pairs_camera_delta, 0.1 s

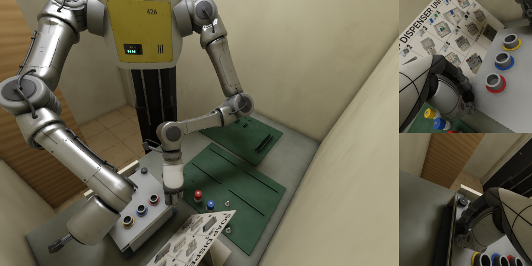R -302 275 588, -6 74 67, -48 -61 63, 20, tips 16 32 134, 26 69 136, 6 69 136, -11 44 71. L -102 224 662, -5 74 67, -19 -67 72, 23, tips 15 -31 134, 25 -70 135, 7 -69 135, -11 -43 71. Base. Camera 752, 6 -74 -67

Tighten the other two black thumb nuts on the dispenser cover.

R: position x=+0 y=+1 z=+0 rotation rx=-0.6 ry=+8.0 rz=+7.3 grip=-15 thumb thumb_x=+1 thumb_y=+3 thumb_z=+0 index index_x=-1 index_y=-3 index_z=-1 middle middle_x=+0 middle_y=-1 middle_z=-1 ring ring_x=+0 ring_y=+0 ring_z=+0 | L: position x=+0 y=+0 z=+0 rotation rx=-0.4 ry=+8.2 rz=+7.6 grip=-3 thumb thumb_x=+0 thumb_y=-1 thumb_z=+0 index index_x=+0 index_y=+4 index_z=+0 middle middle_x=-1 middle_y=+0 middle_z=+0 ring ring_x=+0 ring_y=+0 ring_z=+0 | base forward=+0 left=+0 turn_left=+0.0
